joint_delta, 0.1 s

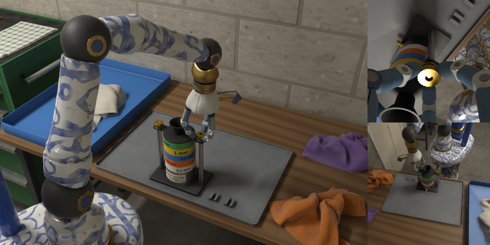R joints -20 15 -20 105 10 63 150, 471 38 202, -3 6 -100, -90 -44 0, 25, tips 0 -20 146, 17 11 147, -18 11 147. Torso joints 498. Base. Camera -129 -690 912, 48 65 -58, 79 -61 -3

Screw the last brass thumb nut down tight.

R530495534498491502273503t500498500i501501500m498501500 B500500500
